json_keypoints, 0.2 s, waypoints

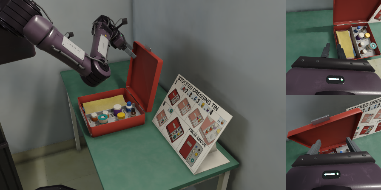R 610 -65 374, 62 -27 -74, -46 -88 -7, 86. L 464 220 263, 62 -34 -71, -48 -87 0, 24. Base. Camera -151 -1089 868, 54 67 -51, 78 -63 0
{"right": {"points": [535.5, -32.5, 462.4, 634.5, -17.9, 377.7, 585.5, -111.1, 370.1]}, "left": {"points": [390.0, 261.3, 348.0, 453.3, 201.0, 262.9, 474.5, 239.5, 262.8]}, "base": [0.0, 0.0, 0.000]}

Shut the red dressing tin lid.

{"right": {"points": [548.1, -31.2, 479.7, 648.6, -12.3, 397.6, 608.0, -109.7, 393.6]}, "left": {"points": [389.9, 261.2, 348.0, 453.2, 201.0, 262.8, 474.4, 239.4, 262.8]}, "base": [-0.1, 0.1, 0.000]}
